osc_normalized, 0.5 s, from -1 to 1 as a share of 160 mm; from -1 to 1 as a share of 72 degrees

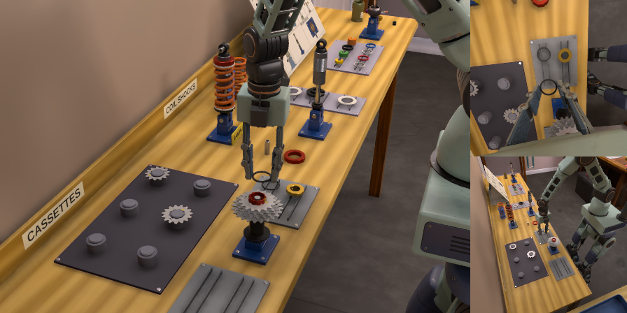R 431 -86 98, 1 -1 -100, -99 -15 0, 40. Base. Camera 68 949 806, 32 -79 -53, -93 -38 0

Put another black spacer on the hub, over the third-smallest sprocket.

[-0.157, 0.541, 0.356, 0.002, -0.002, 0.267, 0.48, 0.000, 0.000, 0.000]
